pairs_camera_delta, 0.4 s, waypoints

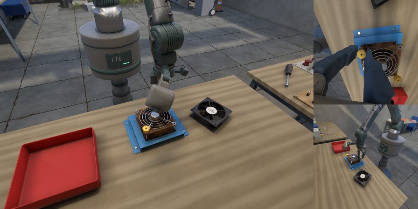R 22 -5 625, -2 73 68, -1 68 -73, 22. Camera 503, 1 -73 -68

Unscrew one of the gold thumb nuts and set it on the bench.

position x=+10 y=-4 z=+5 rotation rx=+0.8 ry=-40.7 rz=-38.6 grip=-22
